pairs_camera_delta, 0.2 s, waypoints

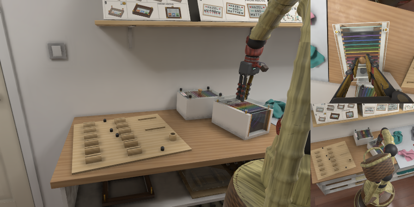R 454 -39 1060, -4 91 41, -90 15 -42, 24. Base. Camera 487, 0 -95 -32

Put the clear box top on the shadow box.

position x=-1 y=+5 z=+2 rotation rx=+0.1 ry=+0.1 rz=-0.1 grip=-24 | base forward=+0 left=+0 turn_left=+0.0
